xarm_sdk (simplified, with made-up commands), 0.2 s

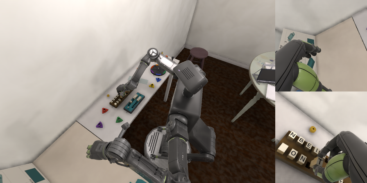R 531 -63 78, 3 -1 -100, 96 -27 3, 6, tips 15 32 124, 17 60 125, 6 44 69, -10 40 60, -21 39 54. L 350 491 380, 0 0 -100, -100 0 0, 96, tips 15 12 123, 21 -106 124, 4 -106 125, -13 -107 122, -28 -104 102. Base. Camera 131 643 1087, 21 -60 -77, -94 -33 0
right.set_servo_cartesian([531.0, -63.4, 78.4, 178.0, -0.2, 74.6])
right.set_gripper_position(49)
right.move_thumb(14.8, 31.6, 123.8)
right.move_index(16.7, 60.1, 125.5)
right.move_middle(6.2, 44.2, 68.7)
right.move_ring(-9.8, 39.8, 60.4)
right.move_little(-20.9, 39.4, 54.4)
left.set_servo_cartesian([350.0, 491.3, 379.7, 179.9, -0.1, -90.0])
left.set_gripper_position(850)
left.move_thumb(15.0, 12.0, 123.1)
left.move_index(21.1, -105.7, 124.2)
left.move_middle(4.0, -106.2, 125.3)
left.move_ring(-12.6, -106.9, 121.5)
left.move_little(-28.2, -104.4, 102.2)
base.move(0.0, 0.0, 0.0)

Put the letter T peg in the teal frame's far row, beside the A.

right.set_servo_cartesian([509.0, -68.1, 89.5, 178.1, -0.2, 74.6])
right.set_gripper_position(0)
right.move_thumb(16.0, 47.0, 118.7)
right.move_index(18.6, 44.6, 120.1)
right.move_middle(6.2, 44.2, 66.2)
right.move_ring(-9.8, 40.5, 57.9)
right.move_little(-20.7, 39.7, 53.3)
left.set_servo_cartesian([349.8, 491.3, 379.7, 180.0, 0.0, -90.0])
base.move(-0.1, 0.0, 0.0)
